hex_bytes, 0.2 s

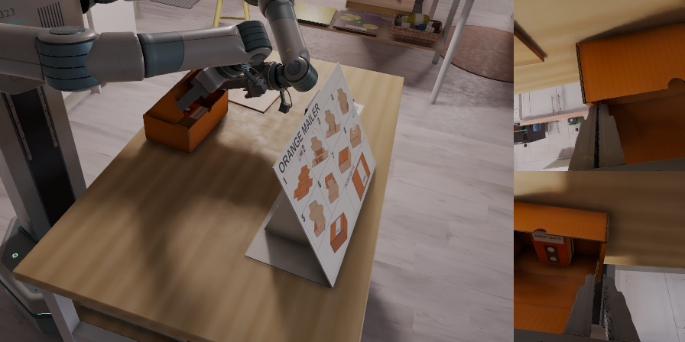R -137 610 921, -58 76 28, -44 -1 -90, 14. L -71 671 1109, -83 39 39, -44 -2 -90, 2. Base. Camera 768, 4 67 74, 100 -6 0

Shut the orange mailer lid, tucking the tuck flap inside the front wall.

81F91A76A8638829AEE477FF8097FF800800800FFF800800800
